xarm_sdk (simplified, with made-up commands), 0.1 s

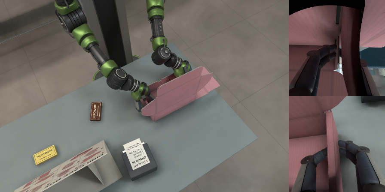R 554 -126 25, 60 -1 -80, -9 -99 -6, 9, tips 0 -16 144, 12 10 145, -12 11 145. L 579 109 36, 72 -2 -69, 8 100 5, 0, tips 0 8 145, 12 -7 146, -12 -7 146. Base. Camera 944 -358 1004, -42 23 -87, 55 83 -4
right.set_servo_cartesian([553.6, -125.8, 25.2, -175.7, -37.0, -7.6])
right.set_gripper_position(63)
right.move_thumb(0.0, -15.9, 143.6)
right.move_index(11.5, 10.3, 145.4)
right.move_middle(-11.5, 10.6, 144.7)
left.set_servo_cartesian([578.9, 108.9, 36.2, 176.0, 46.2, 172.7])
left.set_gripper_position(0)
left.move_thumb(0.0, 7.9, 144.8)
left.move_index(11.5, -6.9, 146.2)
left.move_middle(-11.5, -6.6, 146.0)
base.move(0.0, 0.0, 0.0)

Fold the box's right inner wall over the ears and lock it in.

right.set_servo_cartesian([556.7, -125.6, 19.2, -178.7, -42.4, -6.1])
right.set_gripper_position(0)
right.move_thumb(0.0, -6.4, 139.6)
right.move_index(11.5, 8.8, 144.5)
right.move_middle(-11.5, 5.3, 143.5)
left.set_servo_cartesian([578.1, 110.2, 29.8, 175.4, 47.2, 172.5])
left.move_thumb(0.0, -3.6, 139.3)
left.move_index(11.5, 2.6, 141.7)
left.move_middle(-11.5, 2.9, 141.5)
base.move(0.0, -0.1, 0.0)
